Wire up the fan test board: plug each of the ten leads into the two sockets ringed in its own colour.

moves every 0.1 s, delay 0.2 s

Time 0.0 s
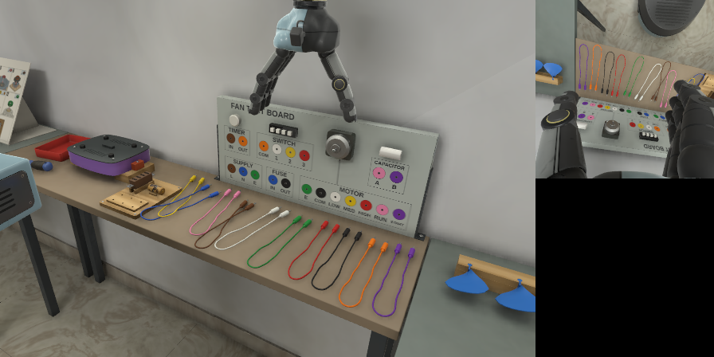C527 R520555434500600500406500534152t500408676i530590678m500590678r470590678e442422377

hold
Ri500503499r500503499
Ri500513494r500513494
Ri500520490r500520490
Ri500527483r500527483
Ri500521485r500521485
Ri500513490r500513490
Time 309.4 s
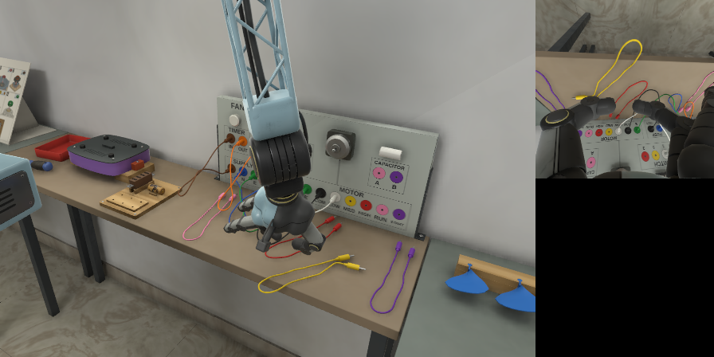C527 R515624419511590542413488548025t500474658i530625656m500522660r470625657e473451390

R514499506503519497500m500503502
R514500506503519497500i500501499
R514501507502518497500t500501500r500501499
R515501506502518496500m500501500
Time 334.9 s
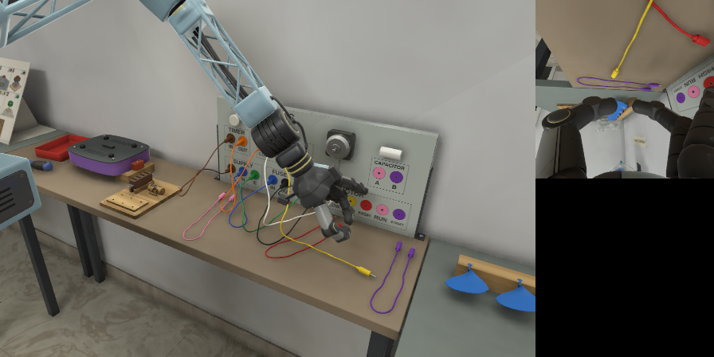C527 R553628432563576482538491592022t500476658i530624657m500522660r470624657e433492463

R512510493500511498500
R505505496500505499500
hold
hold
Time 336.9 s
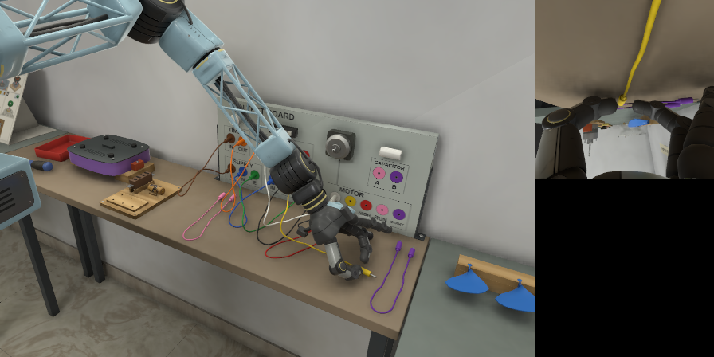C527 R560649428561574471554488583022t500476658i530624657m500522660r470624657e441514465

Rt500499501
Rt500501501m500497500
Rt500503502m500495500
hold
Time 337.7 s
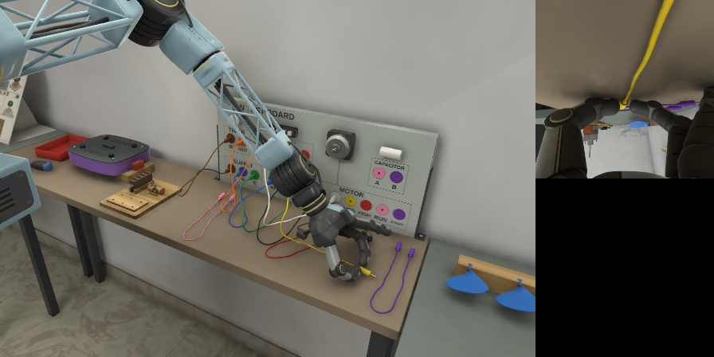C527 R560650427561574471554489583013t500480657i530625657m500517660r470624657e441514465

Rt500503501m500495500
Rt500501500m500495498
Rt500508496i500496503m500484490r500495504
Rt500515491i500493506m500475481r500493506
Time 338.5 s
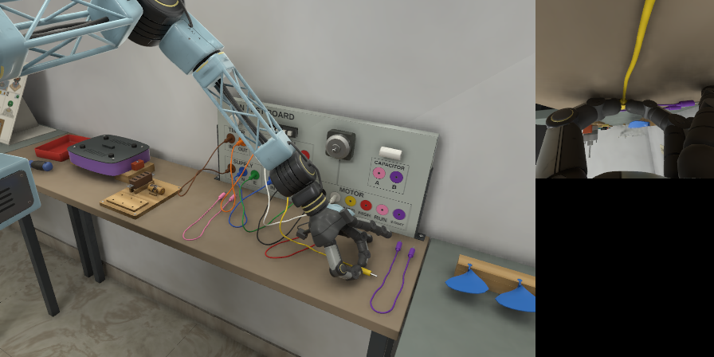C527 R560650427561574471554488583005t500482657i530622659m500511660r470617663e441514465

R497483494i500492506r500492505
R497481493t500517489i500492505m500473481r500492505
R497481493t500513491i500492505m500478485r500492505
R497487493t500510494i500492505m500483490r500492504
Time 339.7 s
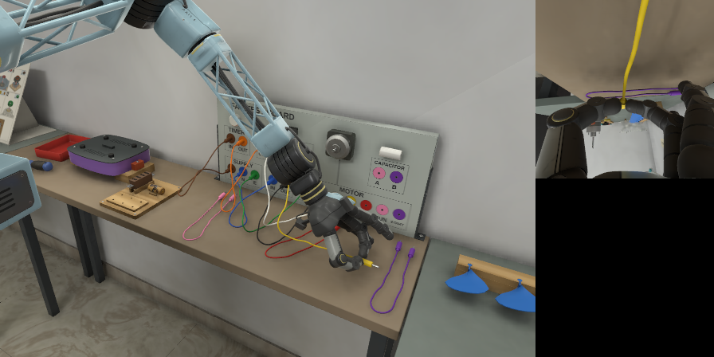C527 R559641424561574471554488583005t500483658i530596676m500511661r470593677e439505464

R496483503502482499500t500511494m500484490
R496482504502481499500t500512492m500481487e486497506
R496483504502481499500t500514491m500478485e488498505
R495483505503481500500t500516489m500475482e493497502
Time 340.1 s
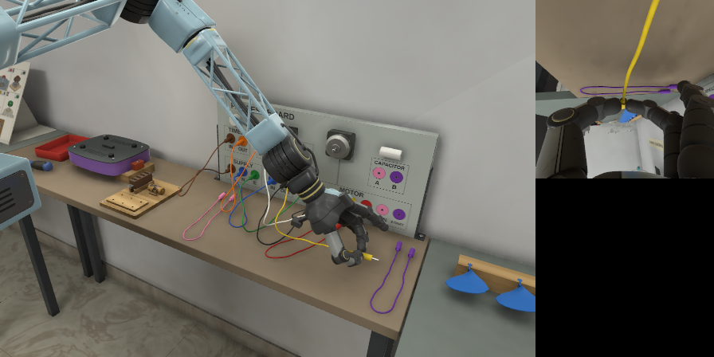C527 R558635426566574485537486592005t500483658i530595677m500511661r470594676e435502466

R496485505503481500500t500518488m500472480e498497500
R497486506503481500500t500520486m500470477e503498498
R497489508503481500500
R497492509503481500500
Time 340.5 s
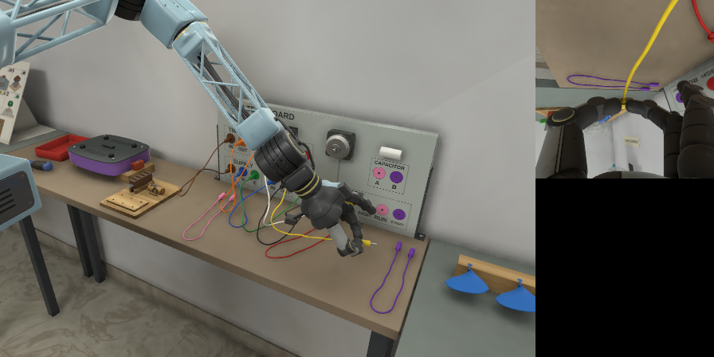C527 R556629428567574503514483598005t500483658i530595677m500511661r470594676e433501466

R497495511503481500500
R498498512503481500500
R498500514503481500500
R498502515503480501500
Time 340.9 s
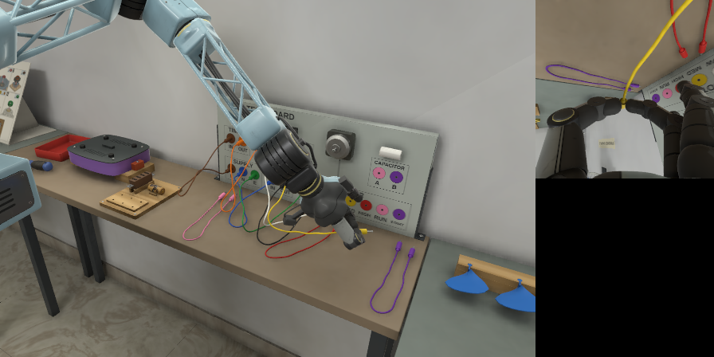C527 R554626433564574524488479597005t500483658i530595677m500511661r470594676e435501465

R498504516503480501500e519510492
R499506517503481501500e519512492
R498508518503481502500e519512492
R499509520503481502500e520512491
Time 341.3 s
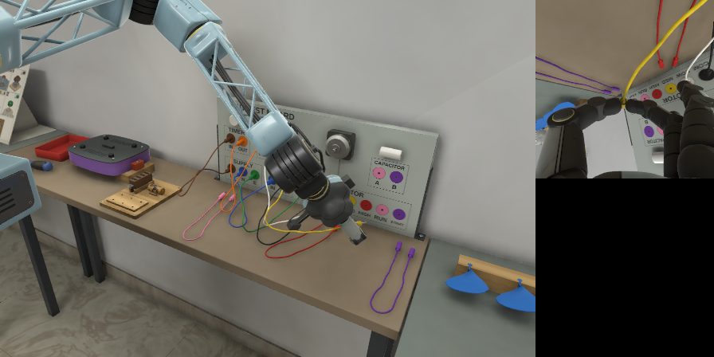C527 R553626439554573543462476589005t500483658i530595677m500511661r470594676e442504462

R499510519503481502500e521515490
R499511520503481502500e522517489
R498510520503480502500e520518490
R499510522503480502500
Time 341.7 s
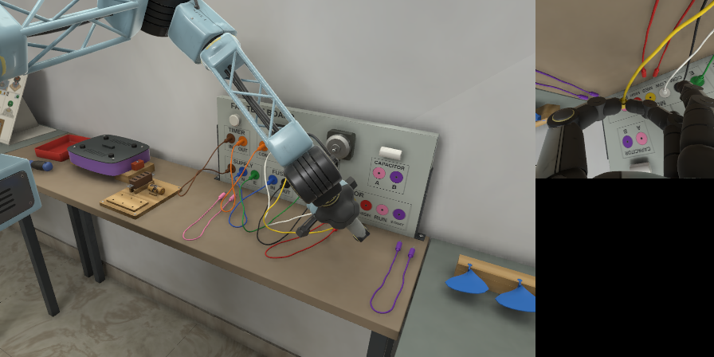C527 R552630447539572558441472575005t500483658i530595677m500511661r470594676e449509459

R501511523503481502500
R503510527502482502500
R507508528501486502500
R510505531501490502500t500518487i500499500m500472480
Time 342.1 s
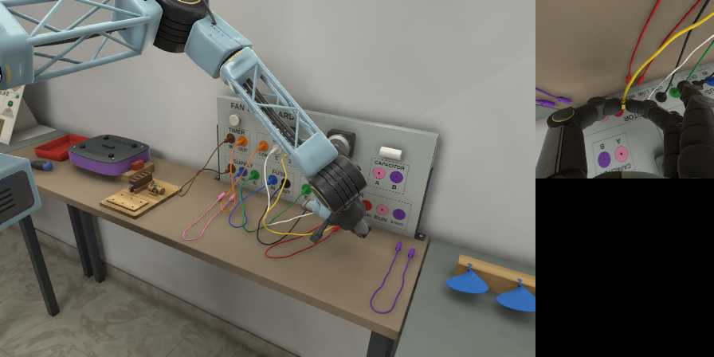C527 R551634457519570568423467555005t500483658i530595677m500511661r470594676e456516455

R512502528t500519486m500471479
R512500523t500520486m500470478
R508499513i500501500
Rt500518487m500472480
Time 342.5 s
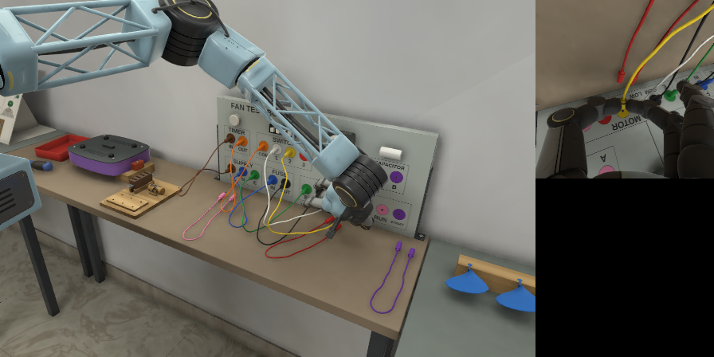C527 R554637469506570571417465543005t500483658i530594677m500511661r470594676e461521453

R500500500t500515489i500497501m500477484r500496502
Rt500512492i500495502m500482489r500494503
Rt500510493m500486491r500496502
Ri500499500r500501500
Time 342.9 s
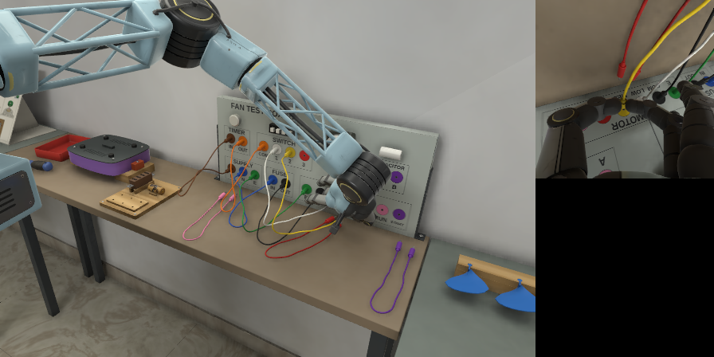C527 R556637472507570571417465543004t500483658i530594677m500511661r470593676e461522452

R500499502500501499500i500502499r500503499
R500499505500502498500
R501499507i500503499r500503499
R502499507499501499500
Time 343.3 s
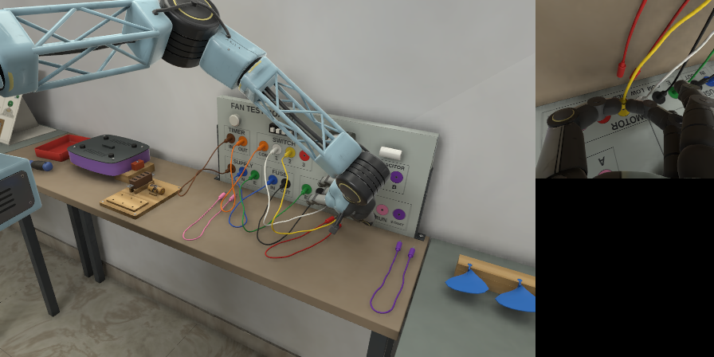C527 R556636472508570571417465544005t500483658i530591678m500511661r470591678e460521453

R504499506e497504503
R503499506500499500500
R502500504501497500500
R502501501502495499500
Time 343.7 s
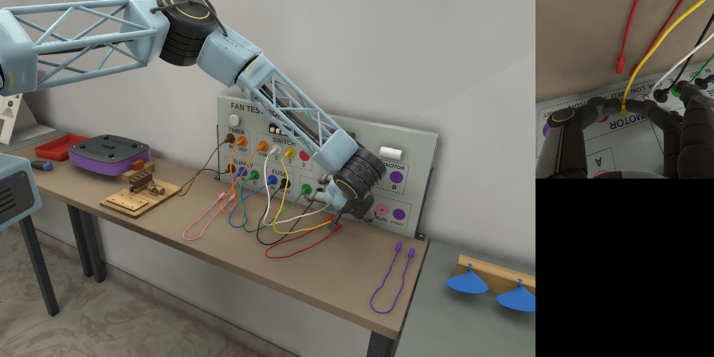C527 R557636475510570570417467545005t500483658i530593677m500511661r470594677e459522454

R502500502502495499500t500511493i500501499m500482489r500501499
R501500504t500513491m500479486
R502499505t500515490m500476484
R502500505t500517488m500474481
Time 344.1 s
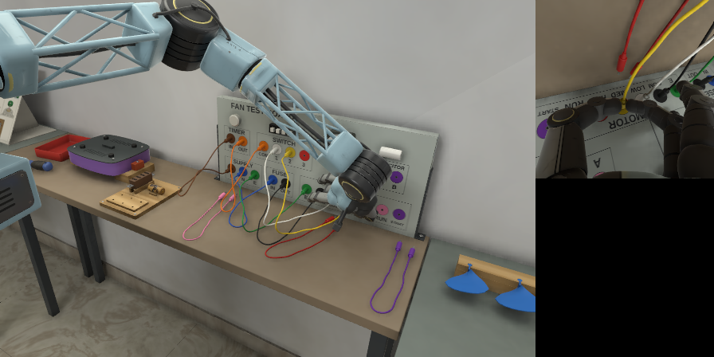C527 R558636476506569572414467540005t500483658i530593677m500511661r470594677e461524453

R502500506t500518487m500471478
Rt500519487m500469477
hold
hold
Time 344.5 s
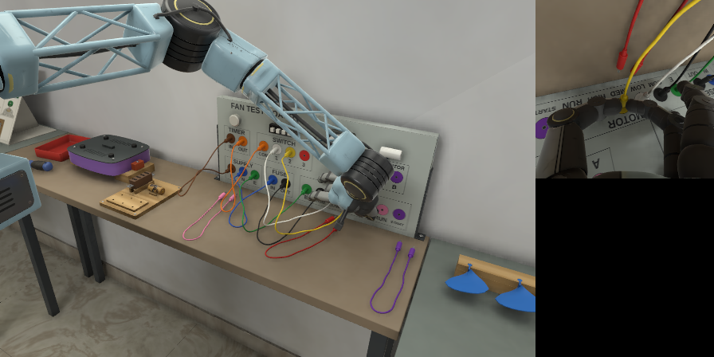C527 R559636477506569572414466539005t500484657i530594676m500512661r470595676e461524452

R501499502
hold
Rm500468474
Rt500515490m500467472
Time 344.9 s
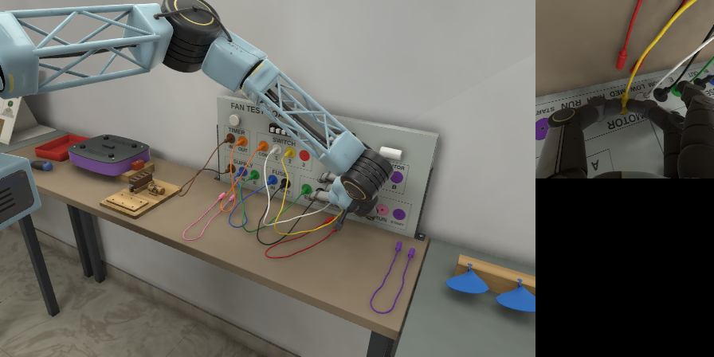C527 R558636477506569572414466539004t500485657i530594676m500512662r470595676e461524453

Rt500514494m500471477
hold
Rt500514493
R500500500500500500500t500515492m500471477
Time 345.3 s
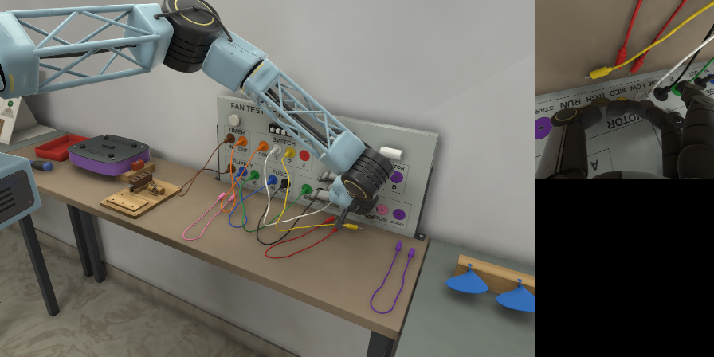C527 R559636478506569572414466539000t500490653i530594676m500506659r470595676e461524452

Rm500471476
hold
R499498497t500514492i500501500m500473477
R496493488499501499500t500505496i500511495m500485486r500506497
R493488480498504497500t500491501i500520489m500505496r500520489
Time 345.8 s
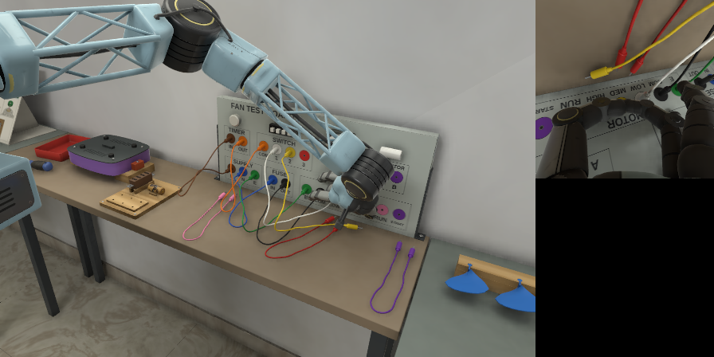C527 R559636478506569573414467538000t500490654i530594676m500507660r470595676e461524452

R492487474496508496500t500484504i500522487m500517500r500522487
R493488474494512496500t500484505i500518488r500519487
R496491476493515497500t500490503i500512490r500513490
R497494479493517497500m500504501
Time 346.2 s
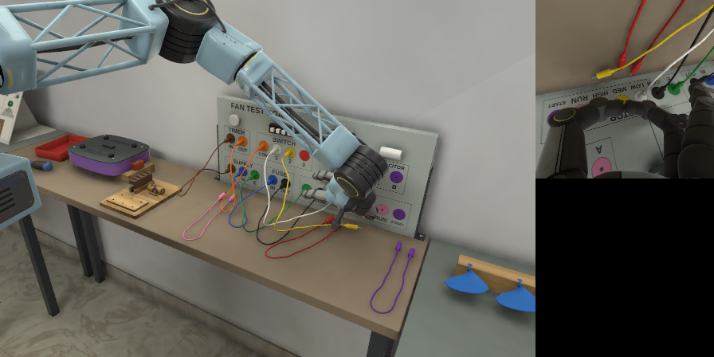C527 R556632469514571569416472546011t500481656i530616664m500516659r470615665e456517456

R498496482493519497500t500499500i500504496e471491517
R498497483493519498500
R499497485493519499500t500501500
R501498486493519499500m500499500
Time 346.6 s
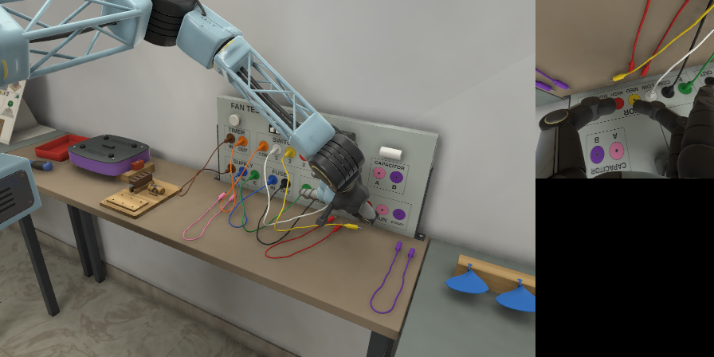C527 R556629461530575559427479565025t500475657i530621660m500523660r470624657e448513461

R501500487493519500500
R501501488493519501500i500505496
R502502490494519501500m500499500
R503503491495520502500i500503497e487494505
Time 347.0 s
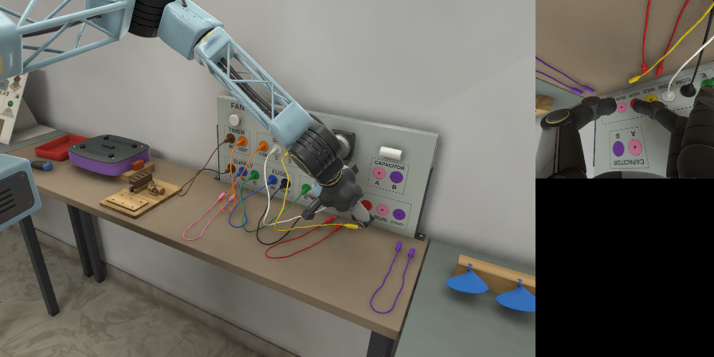C527 R556629455544579542446486583024t500475657i530621660m500522660r470625657e438509465

R504504492495520502500
R505504492495519503500
R504505493496519503500t500501500
R504504493496519504500
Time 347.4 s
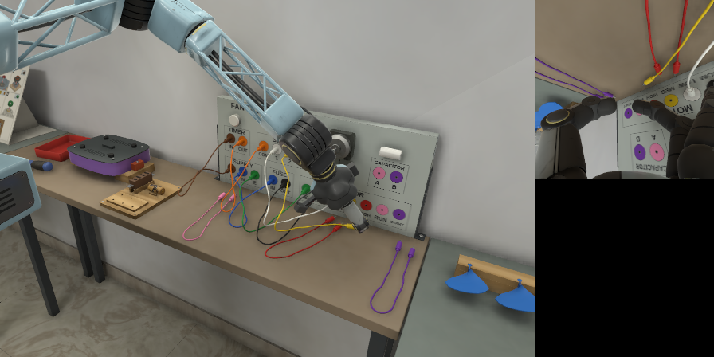C527 R558630450551583523471492595023t500475657i530625656m500522660r470625657e433506467

R503504495497517503500i500499501e510485491
R503503496497515503500e508493494
R501506497498513503500e503502499
R502506498498513503500e497513505
